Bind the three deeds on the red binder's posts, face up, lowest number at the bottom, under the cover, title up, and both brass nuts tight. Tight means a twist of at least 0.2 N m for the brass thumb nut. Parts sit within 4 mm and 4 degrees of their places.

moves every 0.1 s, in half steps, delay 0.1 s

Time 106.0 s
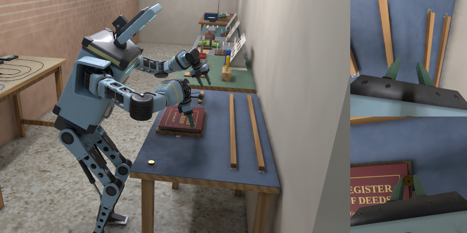C522 R529675656532595503507501400025e471627587 L556663778545589503584459464044e482650823

R474490626492448503500
R472492628492448505500
R470494626491448511500
R470494624487448517500
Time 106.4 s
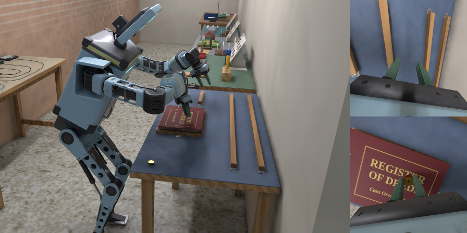C522 R524673684526596509545496411025e484626603 L556663778545589503584459464044e482650823

R470492622485446519500
R470492618485448519500e532478628
R471494612485452519500
R475494602487456515500
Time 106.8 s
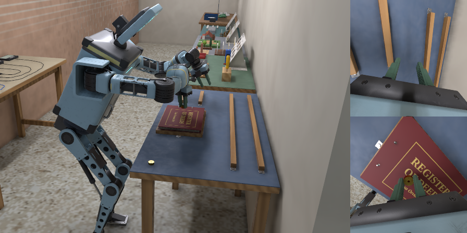C522 R518672710509599505577497436025e493622629 L556663778545589503584459464044e482650823

R478494590491460511500
R482494567494470506500
R489496545498480502500
R495498522500490500500
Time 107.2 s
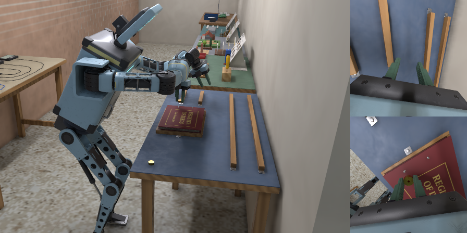C522 R514671727501600500591499459025e494620652 L556663778545589503584459464044e482650823

hold
hold
R500506500
R498514502
